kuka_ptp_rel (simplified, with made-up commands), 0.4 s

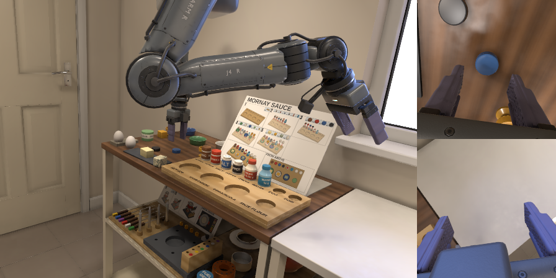R joints -31 4 0 138 2 -69 -4, 372 -263 294, 61 -4 -79, 5 -99 9, 94. L joints 18 82 -110 110 3 -27 38, 36 436 69, 0 -1 -100, 81 59 0, 57. Torso joints 646. Base. Camera -137 -888 453, 22 94 -27, 98 -20 9

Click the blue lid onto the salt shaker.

R: PTP_REL {A1 -0.01, A2 -0.10, A3 0.12, A4 0.01, A5 -0.16, A6 -0.01, A7 0.01}
L: PTP_REL {A1 -0.10, A2 -0.90, A3 -0.11, A4 -1.07, A5 0.18, A6 0.22, A7 0.25}
